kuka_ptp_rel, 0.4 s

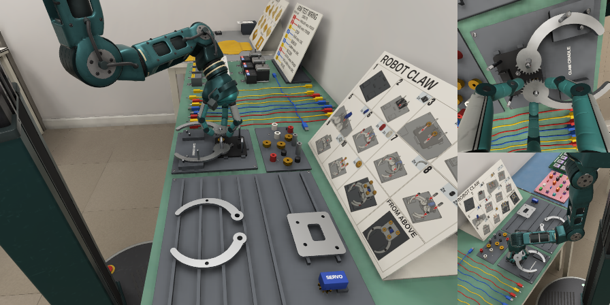R joints -13 -6 101 -39 -91 -96, 354 -9 53, -1 1 -100, -29 96 1, 44, tips 0 -28 152, 26 15 152, -28 16 152. Torso joints 811. Base. Camera 17 -581 446, 43 69 -58, 84 -54 -2

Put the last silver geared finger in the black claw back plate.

PTP_REL {A1 0.00, A2 0.17, A3 -3.13, A4 0.01, A5 2.29, A6 1.88}
GRIP(28.9)
